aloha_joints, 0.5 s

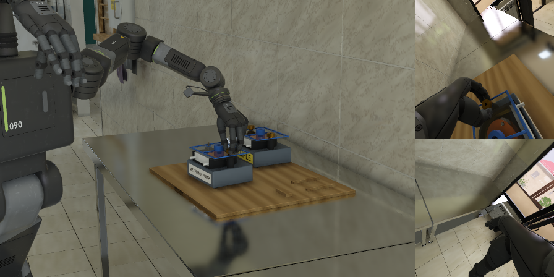R joints 113 42 -66 97 -99 105 -129, 461 -198 451, 0 0 -100, 100 0 0, 96, tips 15 -12 123, 21 106 124, 4 106 125, -13 107 122, -28 104 102. L joints 61 119 -84 106 127 -38 -48, 252 566 122, 0 1 -100, -96 28 0, 17, tips 16 -32 124, 23 -64 125, 6 -65 125, -10 -43 56, -22 -41 51. Torso joints 360. Camera 1436 -937 616, -63 74 -23, 77 64 -2
[1.071, 2.072, -1.468, 1.843, 2.216, -0.665, -0.845, 0.18, 0.016, -0.032, 0.124, 0.023, -0.064, 0.125, 0.006, -0.065, 0.125, -0.010, -0.043, 0.056, -0.022, -0.041, 0.051, 1.965, 0.737, -1.148, 1.690, -1.733, 1.835, -2.249, 1.00, 0.015, -0.012, 0.123, 0.021, 0.106, 0.124, 0.004, 0.106, 0.125, -0.013, 0.107, 0.122, -0.028, 0.104, 0.102, 0.360]

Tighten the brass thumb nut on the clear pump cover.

[1.240, 1.775, -1.460, 1.431, 2.313, -1.441, -1.751, 0.02, 0.013, -0.044, 0.120, 0.022, -0.057, 0.123, 0.006, -0.058, 0.122, -0.010, -0.043, 0.056, -0.021, -0.041, 0.051, 1.966, 0.736, -1.148, 1.690, -1.734, 1.835, -2.250, 1.00, 0.015, -0.012, 0.123, 0.021, 0.106, 0.124, 0.004, 0.106, 0.125, -0.013, 0.107, 0.122, -0.028, 0.104, 0.102, 0.360]
